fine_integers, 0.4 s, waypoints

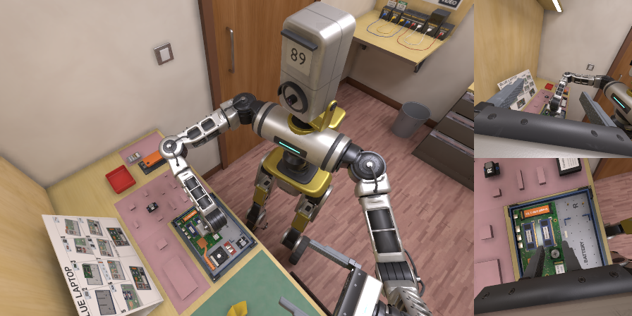R 385 -168 67, -8 -41 -91, -98 19 0, 34. L 453 205 530, 5 -100 -7, -100 -4 -3, 110. Base. Camera 596 182 1020, -46 -38 -80, -61 79 -3
38476,-16776,6705,17689,-21545,3861,3386,45302,20465,53028,12781,-12641,12321,11000,0,0,0

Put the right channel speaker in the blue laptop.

43192,-32655,6748,17467,-21473,3970,3386,45300,20465,53022,12785,-12644,12319,11000,-1,0,-1
